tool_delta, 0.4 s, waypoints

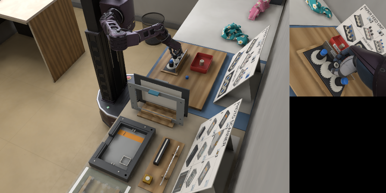R 117 1045 1287, 0 100 0, 99 0 -15, 19, tips 13 23 105, 20 54 106, 5 55 105, -9 35 47, -18 35 43. Base. Camera 1130, -5 74 67, 100 6 0

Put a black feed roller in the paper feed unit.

R500500520500500501486t501512497i499492498m500496498r500500500l501499501 B500500500
